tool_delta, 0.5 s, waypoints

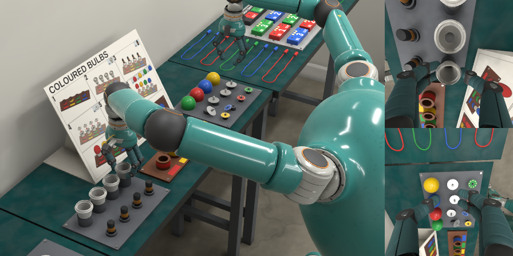R 145 1029 1893, -1 100 0, 89 1 -46, 34, tips 0 -26 145, 12 25 147, -12 25 147. L -168 1091 1368, 1 100 0, -88 1 47, 35, tips 0 27 145, 12 -24 146, -12 -25 147. Base. Camera 1143, 1 57 82, 100 -2 0

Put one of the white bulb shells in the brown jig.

R500500500500500500501t500500500i500500500m500500500 L490498434500500500484t500488497i500508498m500509498 B500500500
